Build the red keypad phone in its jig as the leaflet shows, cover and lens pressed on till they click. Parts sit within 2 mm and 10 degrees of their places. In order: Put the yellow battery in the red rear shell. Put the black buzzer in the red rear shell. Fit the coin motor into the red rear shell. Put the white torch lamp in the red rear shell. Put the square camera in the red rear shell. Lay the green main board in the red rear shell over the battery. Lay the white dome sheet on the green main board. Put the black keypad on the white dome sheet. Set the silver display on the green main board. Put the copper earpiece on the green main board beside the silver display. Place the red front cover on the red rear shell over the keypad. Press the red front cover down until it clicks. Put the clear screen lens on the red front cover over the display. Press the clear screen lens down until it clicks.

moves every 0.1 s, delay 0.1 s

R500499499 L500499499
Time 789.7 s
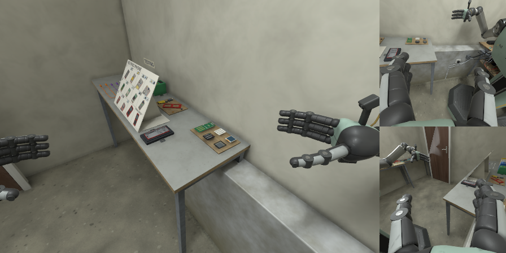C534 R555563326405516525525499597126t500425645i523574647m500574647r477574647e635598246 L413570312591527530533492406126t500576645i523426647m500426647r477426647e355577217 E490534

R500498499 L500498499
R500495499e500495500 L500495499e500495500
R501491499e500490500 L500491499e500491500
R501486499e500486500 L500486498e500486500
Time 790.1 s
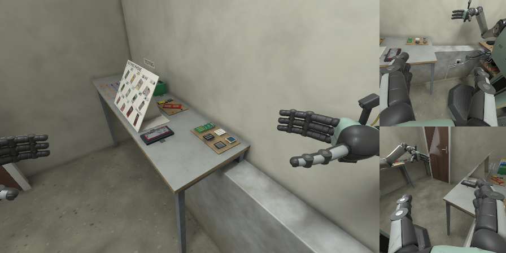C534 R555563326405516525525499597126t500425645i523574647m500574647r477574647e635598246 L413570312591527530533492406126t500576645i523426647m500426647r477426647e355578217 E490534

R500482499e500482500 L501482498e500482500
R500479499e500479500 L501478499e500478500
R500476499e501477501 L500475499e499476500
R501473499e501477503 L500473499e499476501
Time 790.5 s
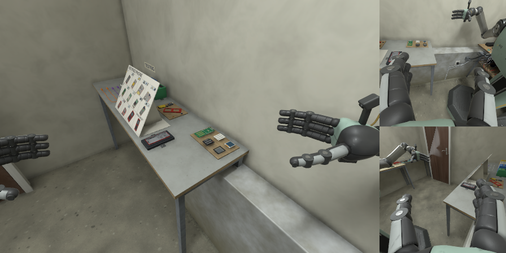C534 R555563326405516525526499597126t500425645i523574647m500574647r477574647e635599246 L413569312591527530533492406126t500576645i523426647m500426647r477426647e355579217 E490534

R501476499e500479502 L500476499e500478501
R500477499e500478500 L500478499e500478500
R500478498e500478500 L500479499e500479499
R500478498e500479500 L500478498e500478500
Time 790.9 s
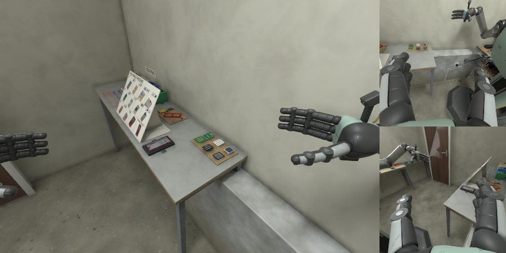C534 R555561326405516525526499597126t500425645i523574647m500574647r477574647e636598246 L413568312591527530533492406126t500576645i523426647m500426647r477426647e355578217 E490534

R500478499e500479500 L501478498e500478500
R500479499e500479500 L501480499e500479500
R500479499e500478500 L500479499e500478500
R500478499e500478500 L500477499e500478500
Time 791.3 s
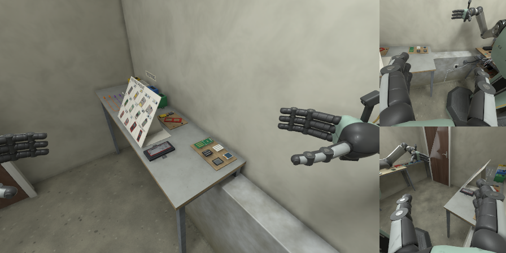C534 R555561326405516525526499597126t500425645i523574647m500574647r477574647e636598246 L413568312591527530533492406126t500576645i523426647m500426647r477426647e355578217 E490534

R501478499e500478500 L500478499e500478500
R501479499e500479500 L500479499e500478500
R500478499e500478500 L500478499e500478500
R500477499e500478500 L501477498e500478500
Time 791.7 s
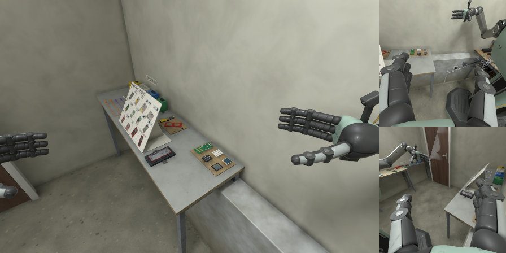C534 R555561326405516525526499597126t500425645i523574647m500574647r477574647e636598246 L413568312591527530533492406126t500576645i523426647m500426647r477426647e355578217 E490534

R500478498e500478500 L501478498e500478500
R500478498e500478500 L500478499e500478500
R500478499e500478500 L500478499e500478500
R501478499e500478500 L500478498e500478500
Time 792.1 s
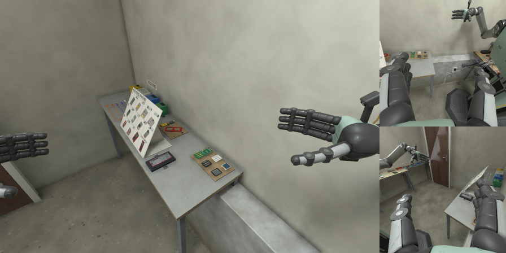C534 R555561326405516525526499597126t500425645i523574647m500574647r477574647e636598246 L413568312591527530533492406126t500576645i523426647m500426647r477426647e355578217 E490534

R501478499e500478500 L500478498e500477500
R500478499e500478500 L501478499e500477500
R500477499e501477500 L501477499e500477500
R500478498e501479500 L500478498e500478500
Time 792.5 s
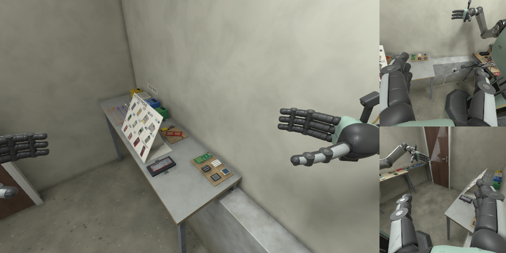C534 R555562326405516525526499597126t500425645i523574647m500574647r477574647e636598246 L413568312591527530533492406126t500576645i523426647m500426647r477426647e355578217 E490534

R501479498e500480500 L500479498e500479500
R501482499e499480499 L500482499e500480500
R500485499e499482497 L500485499e500482500
R500490499e500487498 L500489499e500487500
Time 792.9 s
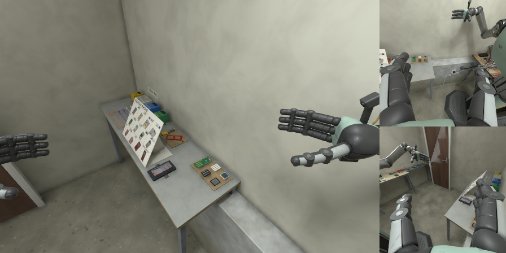C534 R555562326405516525526499597126t500425645i523574647m500574647r477574647e635598246 L413569312591527530533492406126t500576645i523426647m500426647r477426647e355578217 E490534

R500495499e500494500 Le500494500
hold
L501498498
hold
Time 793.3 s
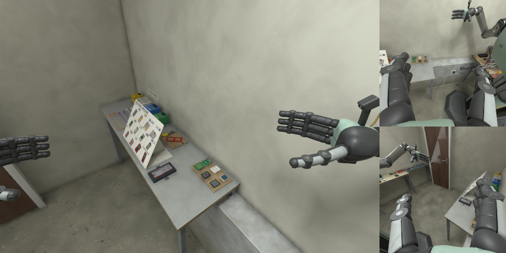C534 R555563326405516525526499597126t500425645i523574647m500574647r477574647e635598245 L413570312591527530533492406126t500576645i523426647m500426647r477426647e355578217 E490534

hold
hold
B500501499
L500499499 B502505496
B504510491
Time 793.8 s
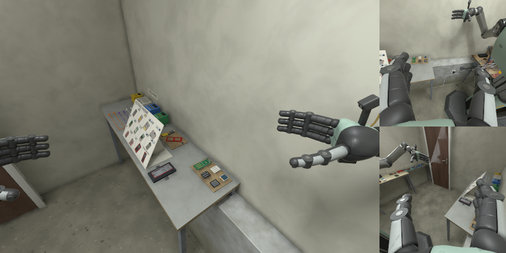C534 R555563326405516525526499597126t500425645i523574647m500574647r477574647e635598246 L413570312591527530533492406126t500576645i523426647m500426647r477426647e355578216 E490534

B506515486
B508520481
B511525476
R498498498 B513529472
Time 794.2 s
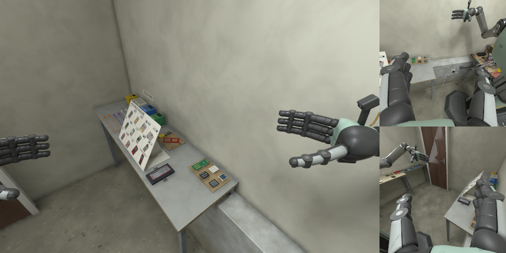C534 R555563326405516525525499597126t500425645i523574647m500574647r477574647e636598247 L413570312591527530533492406126t500576645i523426647m500426647r477426647e356577215 E490534

B514533468
B516537464
B518542459
B520546456
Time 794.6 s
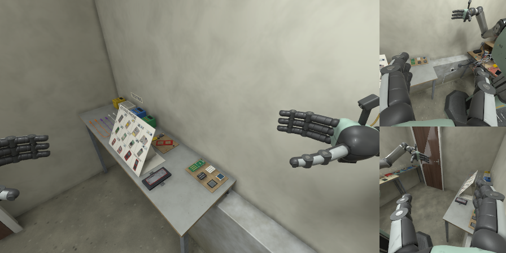C534 R555563326405515525526499597126t500425645i523574647m500574647r477574647e637598248 L413570312591528530533493406126t500576645i523426647m500426647r477426647e357578214 E490534

B522549453
B524552450
B525555446
B526558443
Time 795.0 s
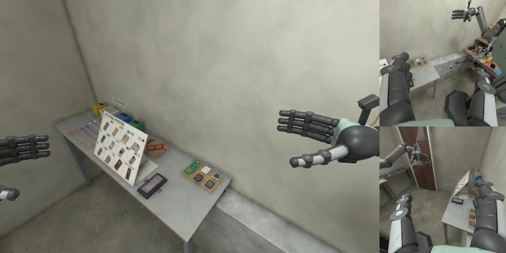C534 R555563326405516525526499597126t500425645i523574647m500574647r477574647e638598248 L413570312591527530533492406126t500576645i523426647m500426647r477426647e358577213 E490534

B527560441
B529562440
B530564438
B530565438
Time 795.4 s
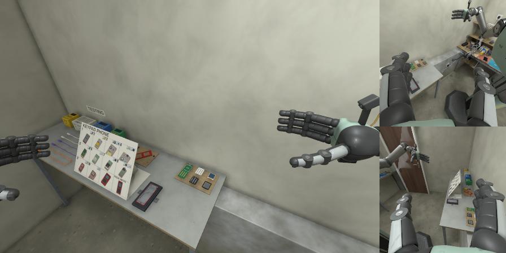C534 R555563326405516525526499597126t500425645i523574647m500574647r477574647e638598249 L413570312591527530533493406126t500576645i523426647m500426647r477426647e358577213 E490534

B530566436
B530566435
B531566435
B531566436
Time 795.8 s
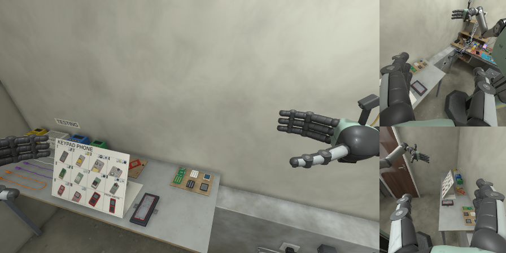C534 R555563326405516525526499597126t500425645i523574647m500574647r477574647e639598249 L413570312591527530533492406126t500576645i523426647m500426647r477426647e359577213 E490534

B531566436
B530565436
B529563438
B529562439
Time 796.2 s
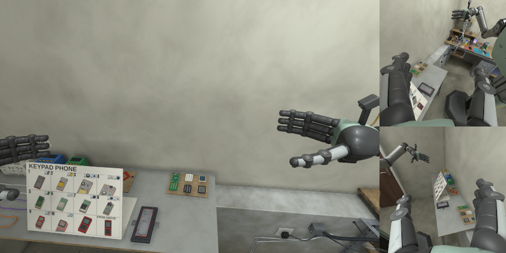C534 R555563326405516525526499597126t500425645i523574647m500574647r477574647e639598248 L413570312591527530533492406126t500576645i523426647m500426647r477426647e359577213 E490534

B528561441
B526558444
B525555446
B524552449
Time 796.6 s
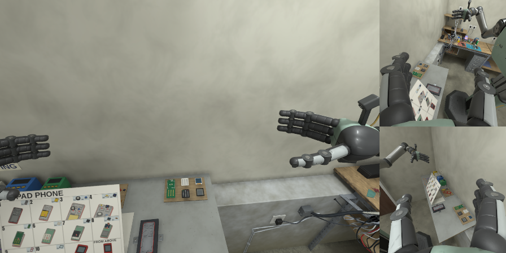C534 R555563326405516525526499597126t500425645i523574647m500574647r477574647e639598248 L413570312591527530533492406126t500576645i523426647m500426647r477426647e359577213 E490534

B522550451
B520546456
B518542460
B517539463
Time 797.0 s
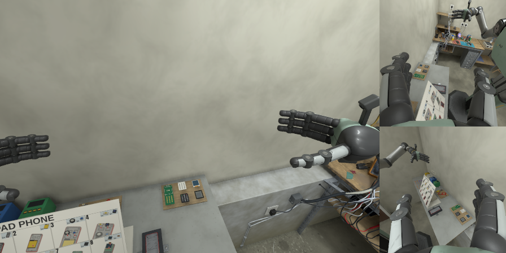C534 R555563326405516525526499597126t500425645i523574647m500574647r477574647e638598247 L413570312591527530533492406126t500576645i523426647m500426647r477426647e358578214 E490534

B515534467
B513529472
B510525475
B508521480
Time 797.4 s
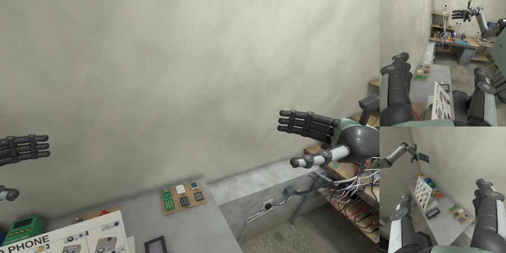C534 R555563326405516525526499597126t500425645i523574647m500574647r477574647e637598246 L414570312591527530533492406126t500576645i523426647m500426647r477426647e357578215 E490534

B506516485
B504511490
B502505495
hold
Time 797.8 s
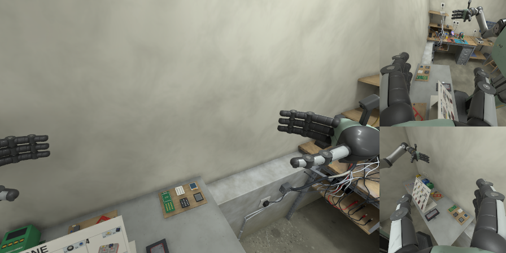C534 R556563326405516525526499597126t500425645i523574647m500574647r477574647e636598246 L414570312591527530533492406126t500576645i523426647m500426647r477426647e356578216 E490534

hold
hold
hold
hold
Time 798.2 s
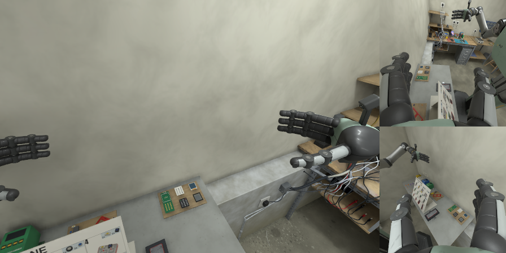C534 R555563326405516525526499597126t500425645i523574647m500574647r477574647e635598246 L413570312591527530533492406126t500576645i523426647m500426647r477426647e354578217 E490534

hold
hold
hold
hold
E509508
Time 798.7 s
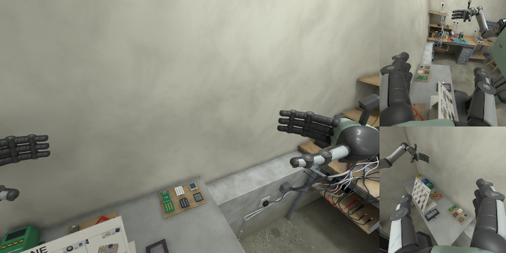C534 R555563326405516525526499597126t500425645i523574647m500574647r477574647e635598246 L413570312591527530533492406126t500576645i523426647m500426647r477426647e355578217 E490534

E533530
E564558
E589582
E596587
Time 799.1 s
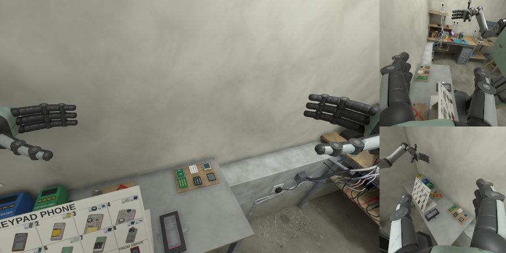C543 R571560316410516541541499591126t500425645i523574647m500574647r477574647e636594224 L428567326595527515517492402126t500576645i523426647m500426647r477426647e355574241 E500542

E580573
hold
hold
hold
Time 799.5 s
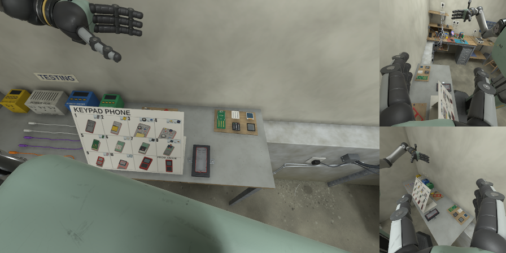C559 R595554292428516567568499574126t500425645i523574647m500574647r477574647e628589184 L463561346595527484485492401126t500576645i523426647m500426647r477426647e366569289 E518559

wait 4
Li500499500r500499500
Li500494497r500494497
Li500484492r500484492
Li500480488r500480488
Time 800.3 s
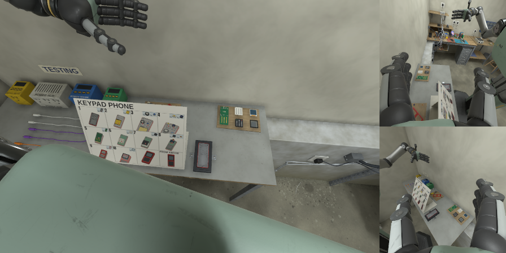C560 R595554291429516568569499573126t500425645i523574647m500574647r477574647e627588182 L464561347595527483484492402126t500576645i523424646m500426647r477424646e367568291 E519560

Li500482489r500482489
Li500487491r500487491
Li500492494r500492494
Li500494495r500494495
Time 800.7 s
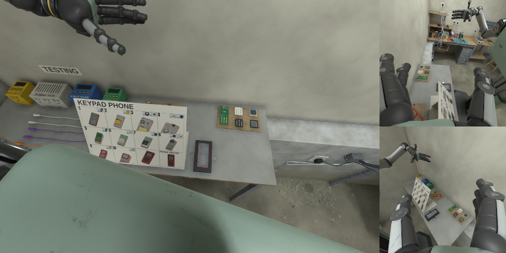C560 R595554291429516568569499573126t500425645i523574647m500574647r477574647e627588182 L464561347595527483484492402126t500576645i523403634m500426647r477403634e367568291 E519560

Li500497497r500497497
Lt500497500m500503500
Lt500494500m500506500
L501500499t500491500m500509500
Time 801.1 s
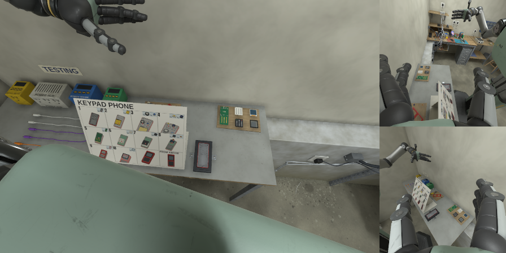C560 R595554291429516568569499573126t500425645i523574647m500574647r477574647e627588182 L464561347595527483484492402126t500574645i523398629m500428647r477398629e367568291 E519560

L503502499t500490500m500510500
L506504500501500501500t500490500m500510500
L510507501501499501500t500492500m500510500
L513510503502499501500t500493500m500511500
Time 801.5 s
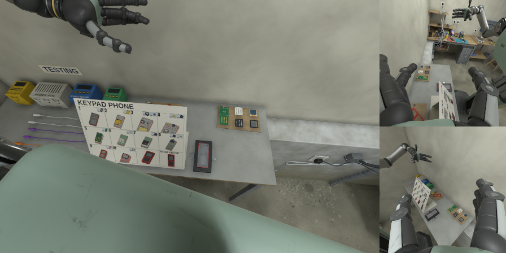C560 R595554291429516568569499573126t500425645i523574647m500574647r477574647e627588182 L466562347594528483484493402105t500563646i523398629m500440647r477398629e367568292 E519560

L518514505502499502500t500494500m500511500
L521517506502498503500t500494499m500511499
L523519507503499503500t500493499m500511495e506497512
L524520507504500504500t500492499m500511490e513510519
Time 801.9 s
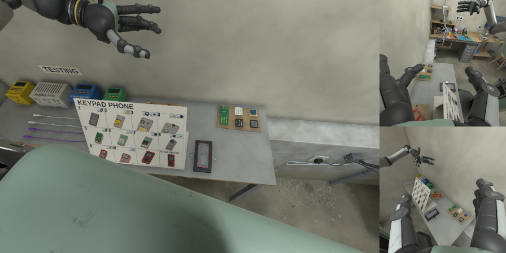C560 R595554291429516568569499572126t500425645i523574647m500574647r477574647e627588182 L475569350594532485486495401084t500555645i523398629m500454646r477398629e368565294 E519560

L525523509508501505500t500492500m500511487
L529530512513503505500t500491497m500510488
L532535513522507506500t500491494m500509493
L531536513529512506500t500491491m500504497
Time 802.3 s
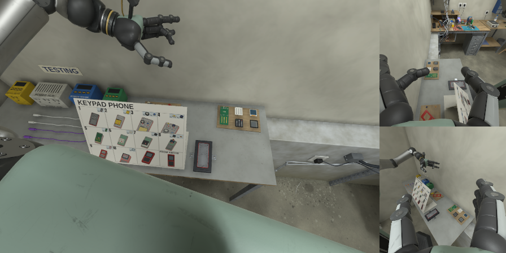C560 R595554291429516568569499572126t500425645i523574647m500574647r477574647e627588182 L487581356591541487482510402060t500546644i523398629m500468632r477398629e375571304 E519560

L528536513536517506500t500491488m500503499
L526537512541522505500t500490489m500502500
L523538512544527505500t500490492
L519537511545529506500t500495501i500502502m500509497r500502502
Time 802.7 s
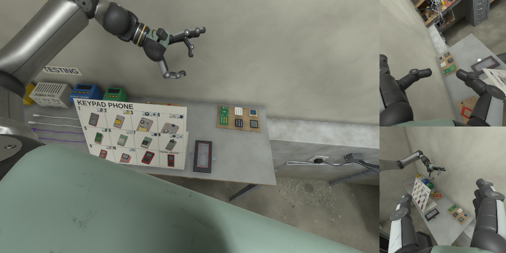C560 R595554291429516568569499572126t500425645i523574647m500574647r477574647e627588182 L499598362583554489454555430044t500533631i523398629m500472631r477398629e387576316 E519560

L517538510545532506500t500505503i500499500m500501500r500499500
L513537508542534506500t500502500
L509536507540535507500t500499498
L506536506539537507500
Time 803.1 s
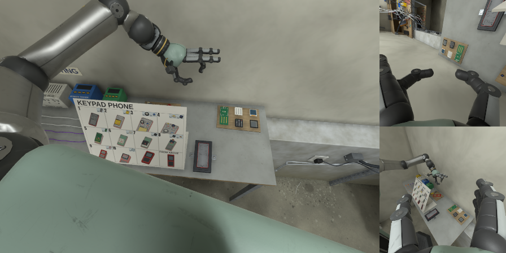C560 R595554291429516568569499572126t500425645i523574647m500574647r477574647e627588182 L506616366572569490431573505041t500533631i523397629m500475630r477397629e398577324 E519560

L503536505537539507500m500499500
L499535504535541507500t500498499
L495533503532542507500t500498499
L492533501531544507500t500498500
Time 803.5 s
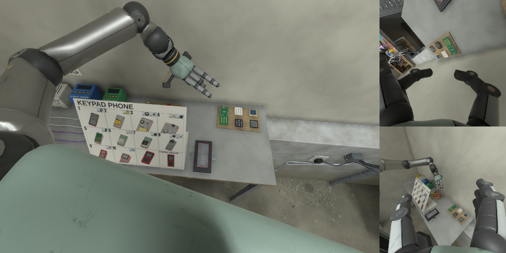C560 R595554290429516568569499572126t500425645i523574647m500574647r477574647e626588182 L506632369558581492451543576039t500530629i523397629m500473630r477397629e406576329 E519560

L488532500529546507500
L485529499527546507500
L481528498525548507500e507491506
L478527498522548507500
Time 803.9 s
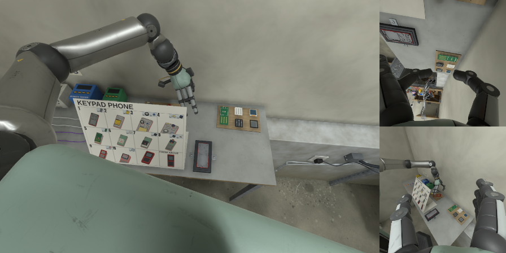C560 R595554290429516568569499572126t500425645i523574647m500574647r477574647e626588182 L501646369543590493513502599038t500529629i523397629m500473630r477397629e410574332 E519560

L475526498521550507500
L473524496519550507500
L470521496516550507500
L468520496513549506500
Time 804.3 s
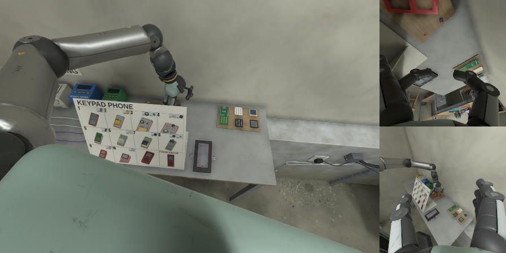C560 R595553290429516568569499573126t500425645i523574647m500574647r477574647e626588182 L489658368527596494578482560038t500529629i523397629m500473630r477397629e411571333 E519560

L466518497511546506500
L464517497509541507500
L463515498506532507500
L462514499504523507500
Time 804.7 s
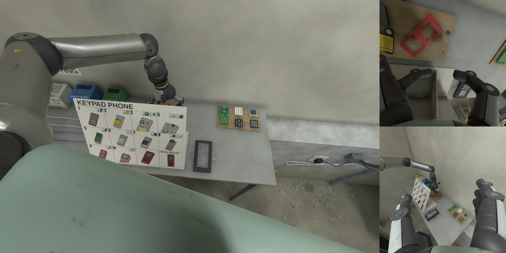C560 R595553290429516568569499573126t500425645i523574647m500574647r477574647e627588182 L474666367514599495599486497038t500529629i523397629m500473630r477397629e409568333 E519560

L461513500503515507500
L462512501502507506500
L463510503502502506500
L466508503502501505500
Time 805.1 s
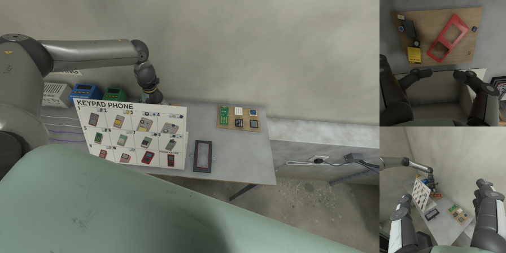C560 R595553290429516568569499573126t500425645i523574647m500574647r477574647e627588182 L457672368503600497598497478038t500529629i523397629m500473630r477397629e404568330 E519560

L471507505502500504500
L475506506502500503500
L479504505501500502500
L484503504501500502500e499497500
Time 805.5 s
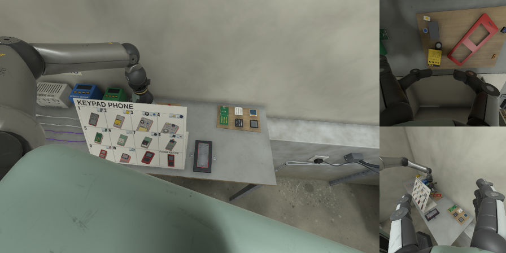C560 R595553291429516568569499573126t500425645i523574647m500574647r477574647e627588182 L445675370497600500597503478038t500529629i523397629m500473630r477397629e400568328 E519560

L489502503
L493501503
L496501501501499500500
L498500500
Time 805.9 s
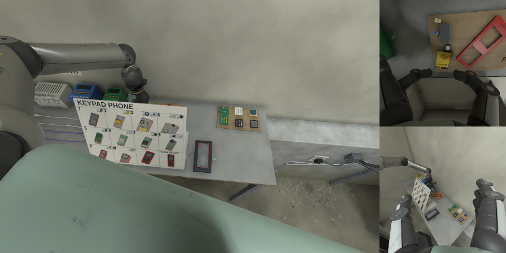C560 R595554291429516568569499573126t500425645i523574647m500574647r477574647e627588182 L441676372496600500597504478038t500529629i523397629m500473630r477397629e399567327 E519560

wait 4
L499499499
L499498498
hold
hold
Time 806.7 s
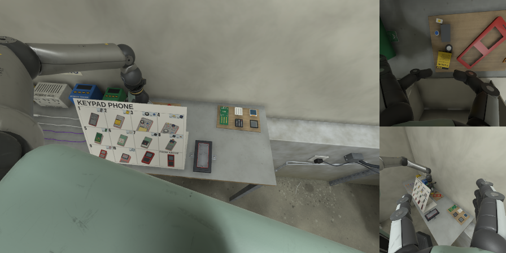C560 R595554291429516568569499573126t500425645i523574647m500574647r477574647e627588182 L440676372496600501598504478038t500529629i523397629m500473630r477397629e398567327 E519560

hold
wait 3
L500500499500497500500
L502500499501489500500
L503499498501481499500
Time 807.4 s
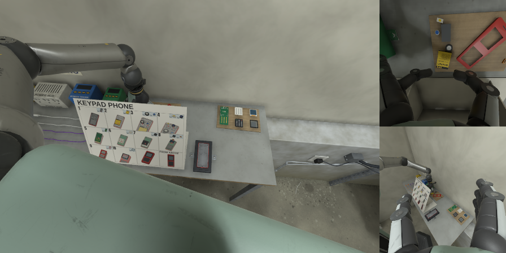C560 R595554291429516568569499573126t500425645i523574647m500574647r477574647e627588182 L441676372496600501598504482038t500529629i523397629m500473630r477397629e398567327 E519560

L504499498501472499500
L504499498501465499500
L503500498500463498500
L502499499500462498500
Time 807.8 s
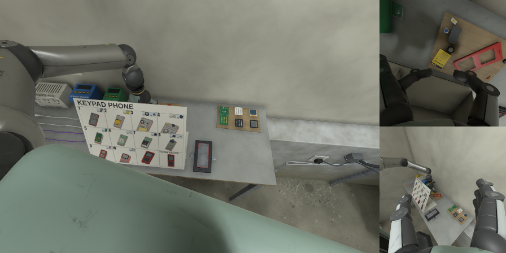C560 R595554291429516568569499573126t500425645i523574647m500574647r477574647e627588182 L443676371497600501596503527038t500529629i523397629m500473630r477397629e398569327 E519560

L501500498500461498500
L500499498501461499500
L499499498500462499500
L499499499500462499500
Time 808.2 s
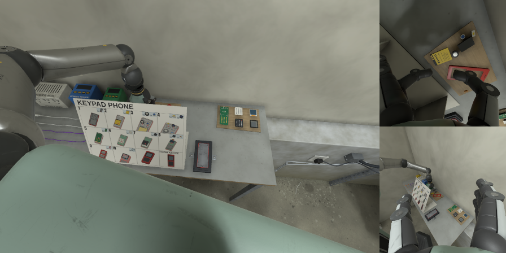C560 R595554291429516568569499573126t500425645i523574647m500574647r477574647e627588182 L443676371499600500565500576038t500529629i523397629m500473630r477397629e397572325 E519560

L498500499499462499500
L498500500499462498500
L498500499499461499500e498501498
L497499499499462499500
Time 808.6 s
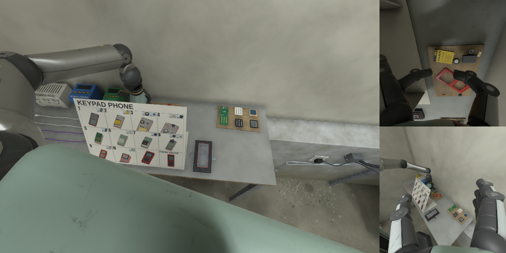C560 R595554291429516568569499573126t500425645i523574647m500574647r477574647e627588182 L443676371502600499513501599038t500529629i523397629m500473630r477397629e396574324 E519560

L497499499499462499500
L497499499499461499500
L497500500498462499500
L497502500498462499500
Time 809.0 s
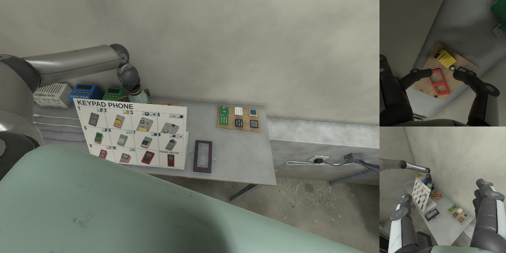C560 R595553291429516568569499573126t500425645i523574647m500574647r477574647e627588182 L442676371504600499456502590038t500529629i523397629m500473630r477397629e394575322 E519560

L498506499498462499500
L498510499498462500500
L498513500498466500500
L498513499498472499500
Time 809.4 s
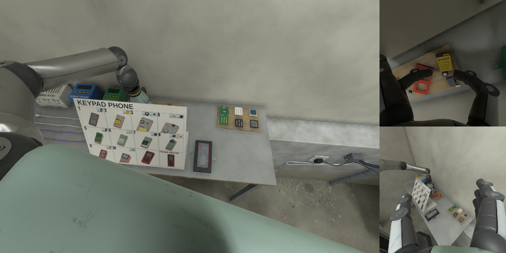C560 R595553291429516568569499573126t500425645i523574647m500574647r477574647e627588182 L441679371505600498415505552038t500529629i523397629m500473630r477397629e394578321 E519560

L498511499499482499500
L499507499500491500500
L499504499500496500500
hold
